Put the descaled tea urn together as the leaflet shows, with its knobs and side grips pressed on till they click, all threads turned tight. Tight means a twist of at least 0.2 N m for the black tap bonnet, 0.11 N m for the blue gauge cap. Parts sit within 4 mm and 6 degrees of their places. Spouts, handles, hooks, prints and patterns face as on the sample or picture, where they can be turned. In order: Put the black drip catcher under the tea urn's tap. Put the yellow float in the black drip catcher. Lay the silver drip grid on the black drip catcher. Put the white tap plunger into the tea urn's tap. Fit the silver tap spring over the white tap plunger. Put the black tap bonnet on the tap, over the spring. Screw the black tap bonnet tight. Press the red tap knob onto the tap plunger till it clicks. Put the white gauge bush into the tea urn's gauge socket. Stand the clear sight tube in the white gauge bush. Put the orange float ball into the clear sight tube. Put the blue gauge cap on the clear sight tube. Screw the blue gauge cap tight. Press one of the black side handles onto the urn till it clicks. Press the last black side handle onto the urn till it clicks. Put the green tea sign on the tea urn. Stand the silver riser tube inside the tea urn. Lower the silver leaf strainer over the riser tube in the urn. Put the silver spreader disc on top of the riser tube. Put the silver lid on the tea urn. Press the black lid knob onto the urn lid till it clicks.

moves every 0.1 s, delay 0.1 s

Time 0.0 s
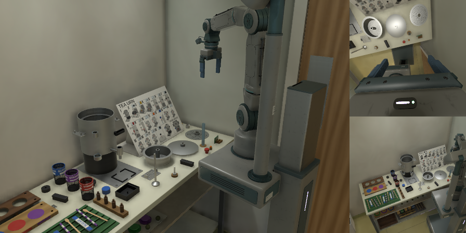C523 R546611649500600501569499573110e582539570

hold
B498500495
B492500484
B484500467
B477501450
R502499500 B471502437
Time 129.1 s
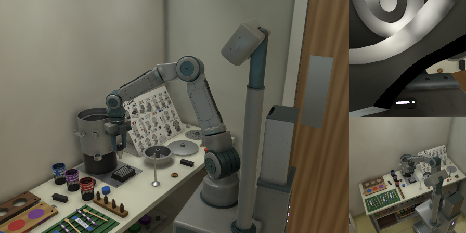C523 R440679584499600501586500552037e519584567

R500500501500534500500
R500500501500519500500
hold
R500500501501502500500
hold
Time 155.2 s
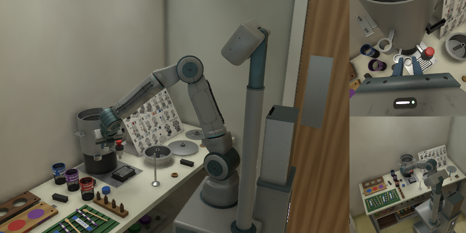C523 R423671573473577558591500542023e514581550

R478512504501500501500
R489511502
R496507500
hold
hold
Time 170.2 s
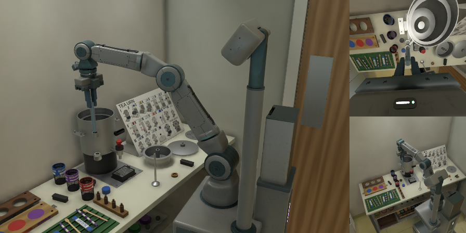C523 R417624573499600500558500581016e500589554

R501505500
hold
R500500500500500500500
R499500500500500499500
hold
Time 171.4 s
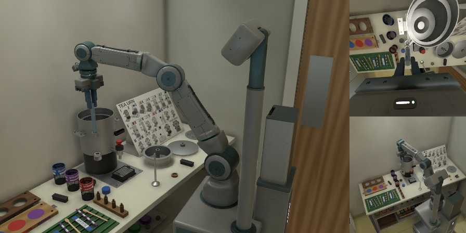C523 R417625573500600501558500581016e501589554

hold
R500501500
R500503500
R500503500
R500502500
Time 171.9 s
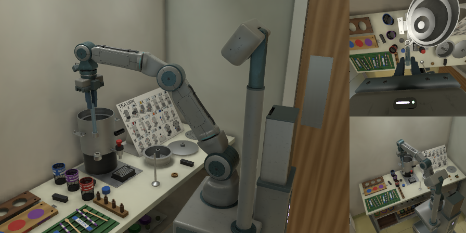C523 R418625573500600501558500581016e501588554

R500502500
R500502500
hold
hold
hold
R501505500
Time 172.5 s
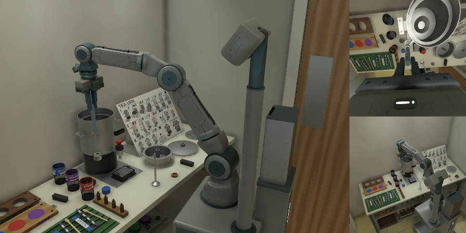C523 R418626573500600501558500581016e501588554

R501511500
R500519500
R500524500
R500528500
R501529500
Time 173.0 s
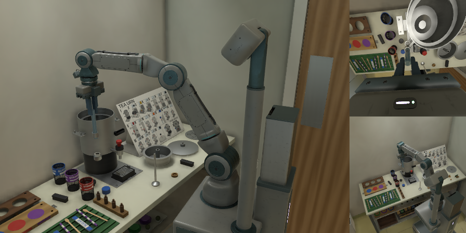C523 R418633573500600501558499582016e503587554

R501528500
R500526501
R500521501
R500516500
R501510500
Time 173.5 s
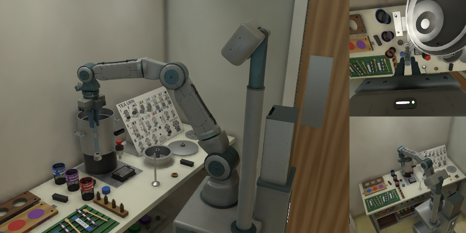C523 R418648573500600501558500582016e504587555

R500505500
R500502500
hold
hold
hold
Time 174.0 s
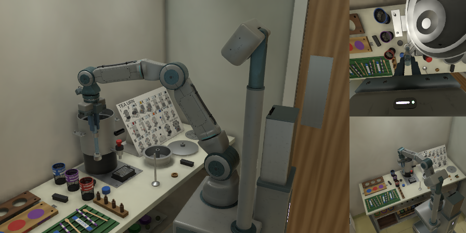C523 R418650573500600501558500582016e504587555

R500501500
R500503501
R501504501
R501503500
R500502500
R500503500
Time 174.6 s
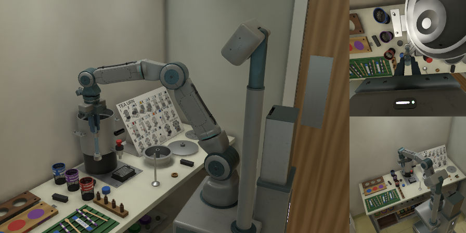C523 R418652573499600501558500582016e504587555

R500504500
R500504500
hold
hold
hold
R500500500
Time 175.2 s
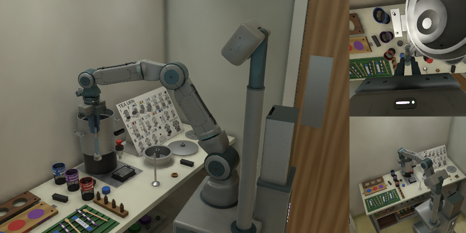C523 R417652573500600501558500582016e503587555

hold
hold
hold
R500500500500500500510
R500500500500500500508
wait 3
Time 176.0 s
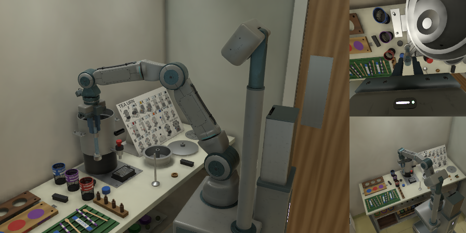C523 R417652573500600501558500582024e503587555

hold
R501493501
R501486501
R500486500
R500491500
R499495500
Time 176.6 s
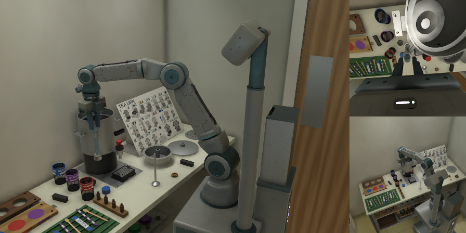C523 R418648573500600501558500582024e504587554

hold
hold
R500501500499500500476
hold
hold
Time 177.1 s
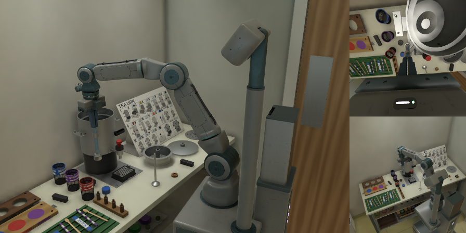C523 R417647573499600500558500581000e504587555

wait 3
R501501500
R501503500
R500505500
R500506500
R500507500
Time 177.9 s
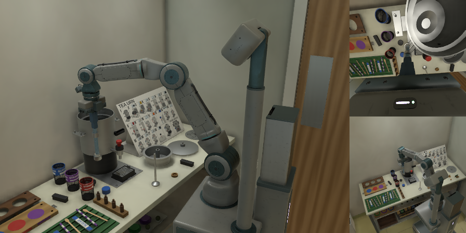C523 R418648573499600500558500582000e504587555

R500508500
R500509501500500500500
R500509500
R500509500
R499510500
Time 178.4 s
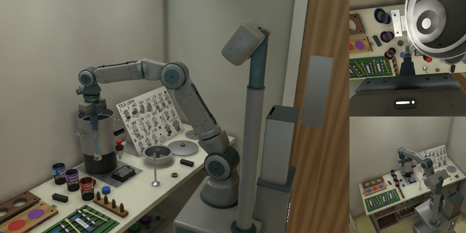C523 R418651573499600500558500582000e504587555

R500510500
R500511500
R500513500
R500515500
R499518500
